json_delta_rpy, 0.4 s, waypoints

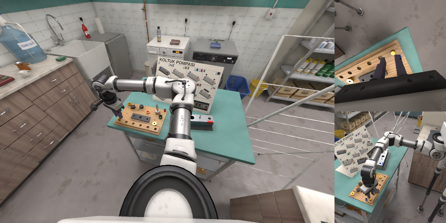R 664 301 946, 0 0 -100, 49 87 0, 25. Camera 248 2 1462, 66 1 -75, 2 -100 0

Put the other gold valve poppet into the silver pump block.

{"arm": {"position": {"x": 0.8, "y": 9.9, "z": -10.0}, "rotation": {"roll": 0.0, "pitch": 0.0, "yaw": 0.5}}}
